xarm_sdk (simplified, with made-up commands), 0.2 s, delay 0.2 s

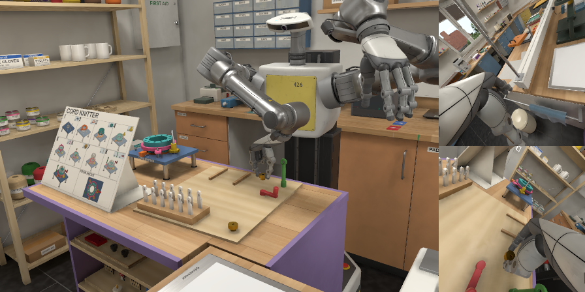R 489 79 908, 0 0 -100, -15 -99 0, 12, tips 15 30 134, 17 67 135, 7 48 70, -11 45 62. L 682 465 1194, 0 0 -100, -72 -69 0, 104, tips 9 10 133, 25 -112 135, 6 -113 135, -11 -113 131. Base. Camera 1480 651 1362, -77 -57 -30, -58 81 -5
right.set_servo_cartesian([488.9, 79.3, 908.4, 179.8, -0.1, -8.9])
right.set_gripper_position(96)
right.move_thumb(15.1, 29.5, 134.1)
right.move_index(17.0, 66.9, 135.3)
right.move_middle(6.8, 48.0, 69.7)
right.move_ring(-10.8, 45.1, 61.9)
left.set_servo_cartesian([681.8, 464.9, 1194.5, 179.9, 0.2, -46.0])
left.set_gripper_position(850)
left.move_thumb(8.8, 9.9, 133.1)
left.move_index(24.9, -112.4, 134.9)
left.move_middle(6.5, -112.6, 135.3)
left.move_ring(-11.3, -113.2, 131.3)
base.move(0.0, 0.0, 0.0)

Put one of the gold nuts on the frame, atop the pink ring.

right.set_servo_cartesian([483.2, 30.3, 994.0, 179.9, -0.2, -18.1])
right.set_gripper_position(0)
right.move_thumb(16.1, 41.0, 131.3)
right.move_index(18.6, 56.3, 132.2)
right.move_middle(6.8, 48.1, 68.8)
right.move_ring(-10.8, 46.2, 60.9)
left.set_servo_cartesian([680.9, 464.9, 1195.0, 180.0, 0.2, -46.0])
